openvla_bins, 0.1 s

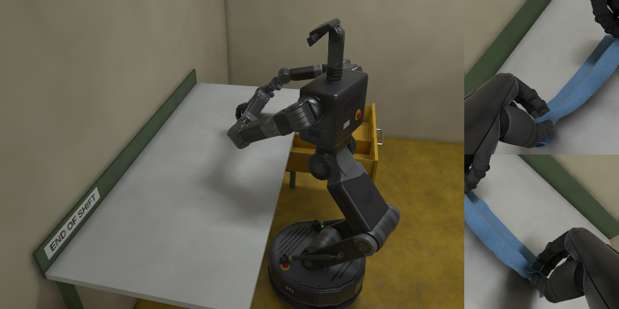R 162 -284 2306, -10 81 58, -98 -19 10, 3, tips 15 38 123, 21 56 125, 4 56 125, -13 52 122, -28 54 109. L 71 -189 2174, -6 76 64, 68 50 -54, 4, tips 16 -38 124, 21 -56 126, 4 -57 125, -13 -51 122, -28 -52 109. Base. Camera 1932, -5 -83 -56

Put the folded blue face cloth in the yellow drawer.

128 125 126 128 128 128 1 128 128 128 128 128 128 128 128 128 128 128 128 128 128 128 128 125 127 128 128 128 0 128 128 128 128 128 128 128 128 128 128 128 128 128 128 128 128 128 128
